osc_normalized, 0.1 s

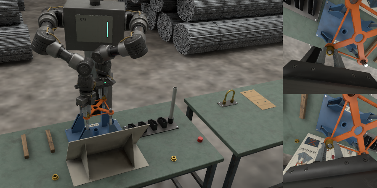R 508 -18 238, 0 0 -100, -82 58 0, 23. L 328 62 238, 0 0 -100, 51 -86 0, 23. Base. Camera 1850 148 1230, -84 8 -54, 5 100 7

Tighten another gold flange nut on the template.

[0.002, 0.000, -0.001, -0.002, -0.001, -0.350, 0.99, 0.006, -0.002, 0.000, -0.002, 0.001, -0.358, 0.99, 0.000, 0.000, 0.000]
